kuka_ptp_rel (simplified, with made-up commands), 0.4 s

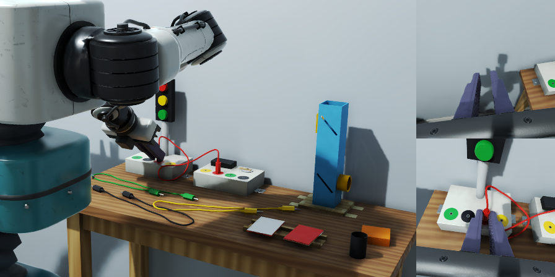R joints 94 -6 -124 83 -137 67 115, 600 50 57, 77 -2 -64, -3 -100 0, 13. L joints 115 67 -123 118 -133 48 -111, 588 310 185, 76 -3 -64, -4 -100 0, 20. Torso joints 307. Base. Camera -644 -724 493, 86 44 -26, 46 -89 2

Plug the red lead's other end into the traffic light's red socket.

R: PTP_REL {A1 -0.05, A2 0.00, A3 0.02, A4 -0.12, A5 0.10, A6 -0.11, A7 -0.15}
R: GRIP(27.6)
L: PTP_REL {A1 -0.08, A2 -0.09, A3 -0.02, A4 -0.16, A5 0.02, A6 -0.10, A7 -0.01}
